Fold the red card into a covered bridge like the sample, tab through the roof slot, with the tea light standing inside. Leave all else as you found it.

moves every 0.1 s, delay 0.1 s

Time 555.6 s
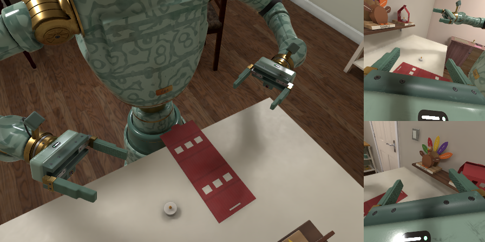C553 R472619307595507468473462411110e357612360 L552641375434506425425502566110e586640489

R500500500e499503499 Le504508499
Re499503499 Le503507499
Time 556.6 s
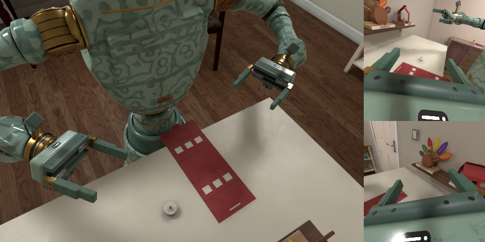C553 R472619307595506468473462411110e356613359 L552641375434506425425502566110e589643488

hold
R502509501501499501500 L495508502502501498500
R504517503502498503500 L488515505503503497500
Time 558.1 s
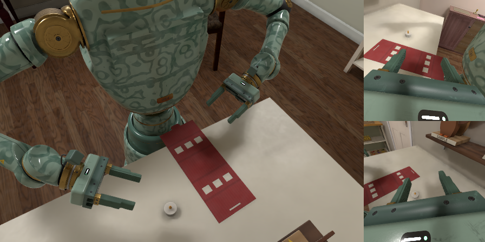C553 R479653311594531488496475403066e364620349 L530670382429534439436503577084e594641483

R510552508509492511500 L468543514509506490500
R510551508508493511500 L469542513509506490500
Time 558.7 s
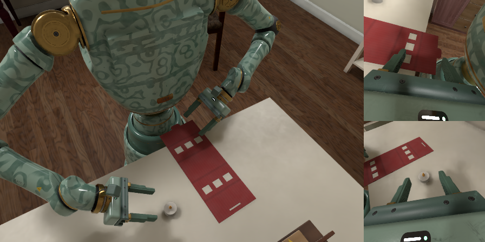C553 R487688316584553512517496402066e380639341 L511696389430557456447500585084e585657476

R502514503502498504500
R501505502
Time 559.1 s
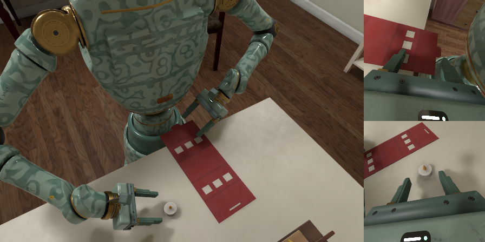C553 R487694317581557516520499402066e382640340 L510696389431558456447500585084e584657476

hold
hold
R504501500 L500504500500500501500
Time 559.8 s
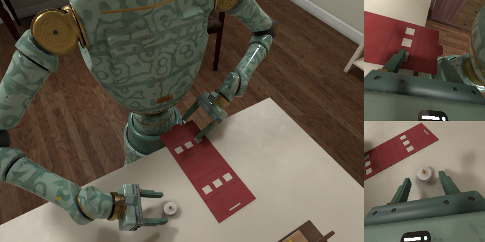C553 R493696317581557517520500402066e387643339 L510700389430557457447500585083e584658475

R514507503 L500506501
R510505502
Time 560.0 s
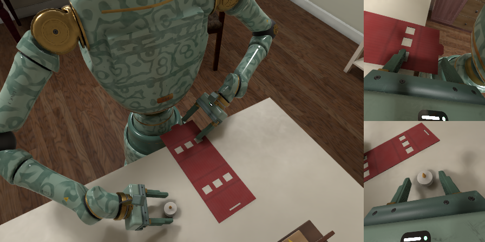C553 R496697318581557517520500402066e389645338 L510700389430556456448501585084e584657476

R507504501
R504502501
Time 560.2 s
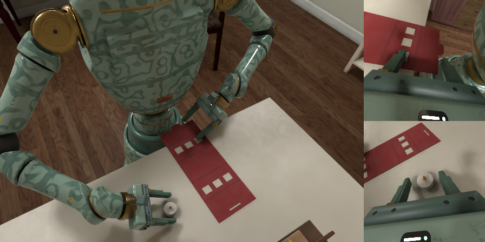C553 R497698318581557517520500402066e390645338 L510700389430556456447502585084e584657476

hold
hold
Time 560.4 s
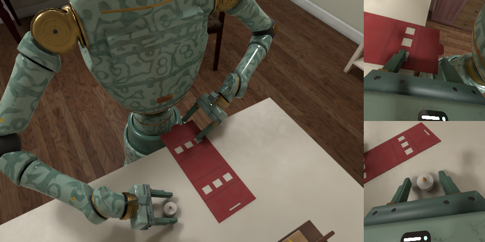C553 R498699318581557517520500402066e391646338 L510700389430556455447502585084e584657476

R500500499500500500480 L500505500503500501485
hold
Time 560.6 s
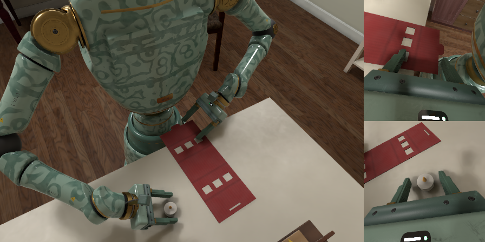C553 R498699318581557517520500402051e391646338 L511700388430555455447502585073e584657476

hold
L498506503503500500500
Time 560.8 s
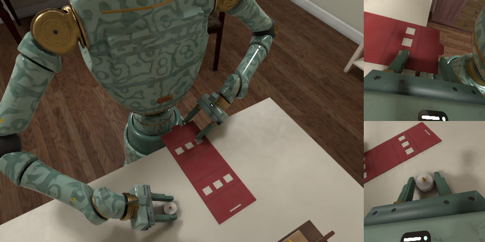C553 R498699318581557517520500402046e391646338 L511700388430555455447502585073e584657476

L498505503503500500494
hold
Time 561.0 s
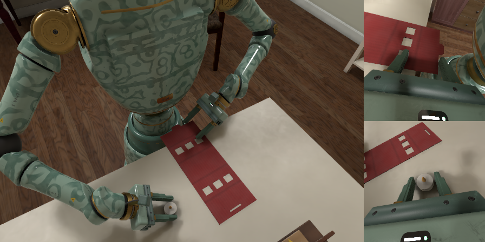C553 R498699318581557517520500402046e391646338 L511700388430555455447502585072e584657476

hold
R500499501500500500497
hold
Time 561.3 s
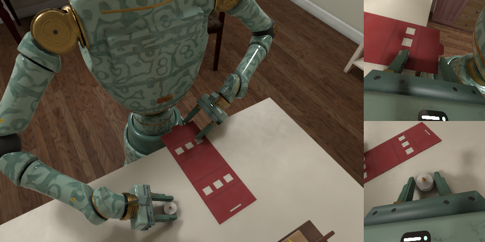C553 R498699318581557517520500402046e391646338 L511700388430555455447502585072e584657476

R500500500500500500497
hold
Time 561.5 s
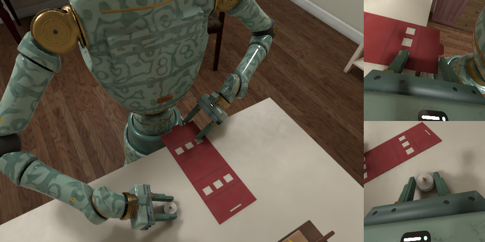C553 R498699318581557517520500402041e391646338 L511700388430555455447502585072e584657476

R500499500500500499497
hold
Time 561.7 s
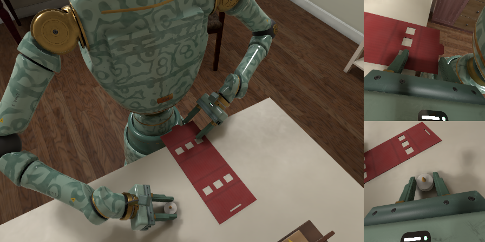C553 R498699318581557517520500402038e391646338 L511700388430555455447502585072e584657476

R499500500500500500497
hold
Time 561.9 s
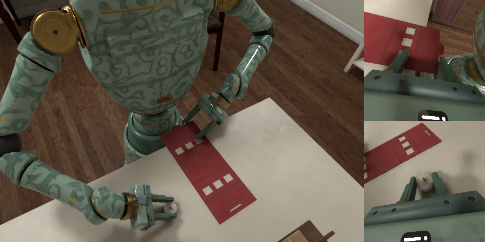C553 R498698318581556517520500402037e391646338 L511700388430555455447502585072e584657476

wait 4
R502496502
R504492505 L498503503
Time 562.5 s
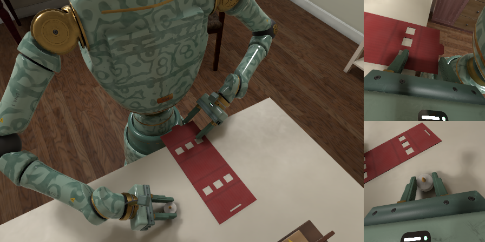C553 R498698318581556517520500402036e391646338 L511700388430555455447502585072e584657476

R510486510500499500500 L499501499504501500500
R515485515 L499499493503503500500
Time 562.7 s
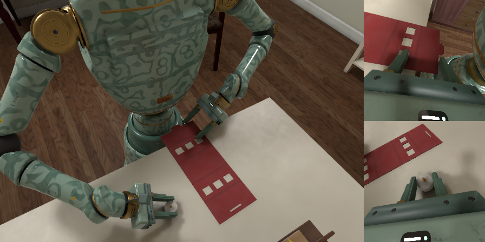C553 R499697319581557517520500402036e391645337 L511700388430556455447502585072e584658475

R523489522500498500500 L501499482502505500500
R529496529500497500500 L503499474501505500500
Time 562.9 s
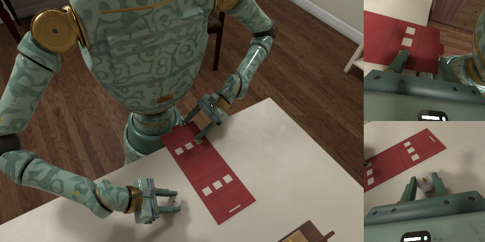C553 R503693323581557518521500402036e393645336 L510700386429556458449500586072e584659471

R532500533500497500500 L504500474500505501500
R533501534500497500500 L503501479500504500500
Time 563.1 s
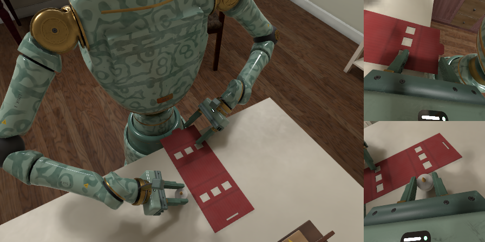C553 R509693330580557520524500403036e398647336 L511700380427557462453499588072e585661464

R529503531 L502502488500503500500
R524505526500498500500 L501503494
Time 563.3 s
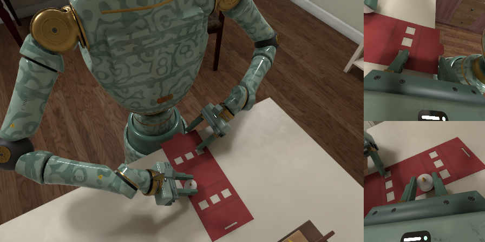C553 R516693337580557521526500403036e403650335 L512700376426556464456499590072e585662461

R515507516 L501503498500500500500
R507510507
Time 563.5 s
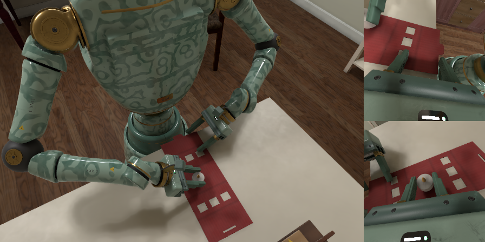C553 R520694341579557522527500404036e405651336 L512700376425556464457500590072e585662461

R502509502
R500506500 L500503500
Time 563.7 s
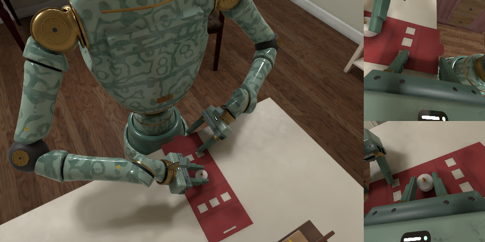C553 R522696343579557522527500404036e407653336 L512700375425556464457500590072e585662461

R499503500
R499501500500500500522
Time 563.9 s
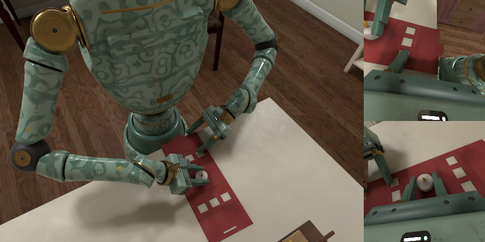C553 R522698343579557522527500404036e407654337 L512700375425556464457500590072e585662461

hold
hold
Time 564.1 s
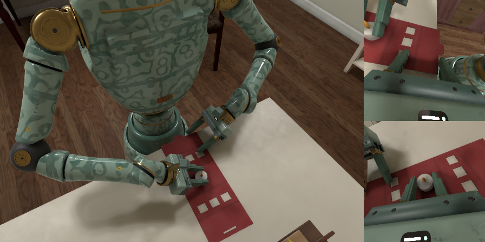C553 R522698343579557522527500404048e407654337 L512700375425556464457500590072e585662461

hold
R499499499
R495497496500497499500
